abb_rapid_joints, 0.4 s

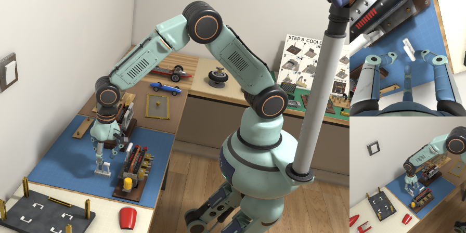R joints -1 35 95 0 42 -6, 519 9 81, 1 0 -100, 99 13 1, 34, tips 0 -25 147, 22 12 147, -22 13 147. Torso joints 270. Base. Camera 589 962 851, -25 -81 -52, -97 21 14
MoveAbsJ [-0.9,34.7,94.8,0.0,41.8,-6.5], vmax, fine, tool0;
g_MoveTo 34.2;
Set_thumb [0.0,-25.2,146.7];
Set_index [21.8,12.2,147.2];
Set_middle [-21.5,12.9,147.0];
Set_torso [270.3];
Set_base [0.0,0.0,0.0];

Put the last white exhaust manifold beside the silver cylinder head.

MoveAbsJ [-0.9,36.7,94.8,0.0,39.8,-6.0], vmax, fine, tool0;
g_MoveTo 34.5;
Set_index [21.9,12.2,147.1];
Set_middle [-21.4,12.6,147.0];
Set_base [-0.2,0.0,0.0];
